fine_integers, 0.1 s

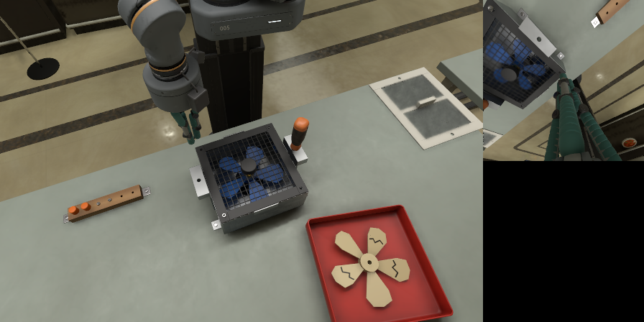R 411 -143 160, 1 -1 -100, 20 -98 1, 8. Base. Camera 807 -64 687, -50 4 -86, 15 99 -4
41140,-14289,15998,31172,3146,118,790,0,0,0

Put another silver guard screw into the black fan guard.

40894,-13240,13898,31261,3146,48,539,2,2,0
